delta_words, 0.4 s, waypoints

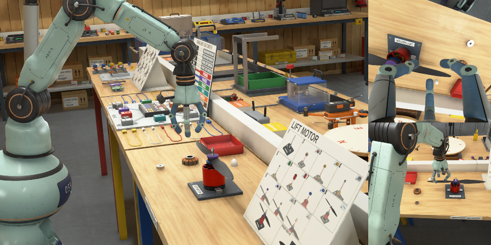R -19 490 1816, -1 100 0, 4 0 100, 50, tips 0 -33 146, 29 16 147, -29 17 147. Base. Camera 662, -2 25 97, 100 6 0

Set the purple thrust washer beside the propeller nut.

R right 69 down 7 near 90 cw 9 tipright 1 open 1t500499500i500500500m500500500
